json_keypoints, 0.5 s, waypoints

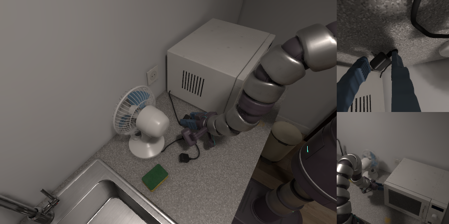R 656 166 30, 72 -20 -67, 27 96 0, 53. Camera 398 653 737, 39 -53 -76, -81 -59 0
{"arm": {"points": [569.3, 190.3, 110.3, 645.7, 131.2, 30.3, 665.3, 201.6, 30.3]}}

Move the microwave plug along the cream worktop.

{"arm": {"points": [569.7, 189.2, 110.6, 650.4, 145.2, 30.7, 661.7, 185.8, 30.8]}}
